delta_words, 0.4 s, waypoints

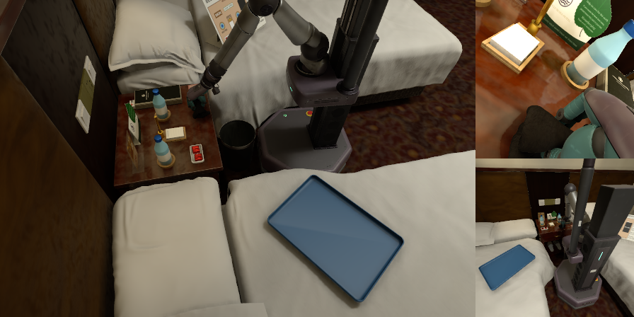R -199 969 1005, 0 100 0, -98 0 -20, 6, tips 14 31 125, 25 52 126, 7 52 126, -10 40 59, -21 40 54. Base. Camera 1546, -1 80 59, 100 1 0

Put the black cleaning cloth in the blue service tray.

R right 4 up 44 near 10 ccw 1 close 6t505538483i494481491m498483490r500501498l500502498 B499500500
